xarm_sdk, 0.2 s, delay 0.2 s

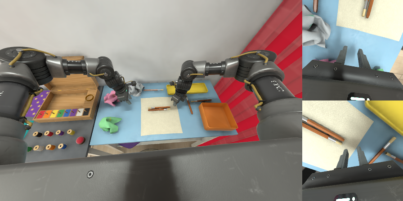R 486 -220 64, 0 0 -100, 67 -74 0, 27. L 512 110 101, -1 -22 -97, -100 2 0, 33. Base. Head -5 57. Camera 120 -6 687, 54 -5 -84, -9 -100 0
right.set_servo_cartesian([485.8, -220.0, 63.9, -179.8, 0.0, 42.0])
right.set_gripper_position(210)
left.set_servo_cartesian([512.4, 110.1, 100.8, 179.8, -13.0, -91.3])
left.set_gripper_position(254)
base.move(0.0, 0.0, 0.0)
head.move(-4.9, 57.0)

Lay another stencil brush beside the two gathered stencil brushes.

right.set_servo_cartesian([491.0, -263.5, 64.3, -179.9, 0.0, 24.9])
left.set_servo_cartesian([512.5, 110.1, 100.8, 179.8, -12.9, -91.3])
head.move(-4.8, 57.0)
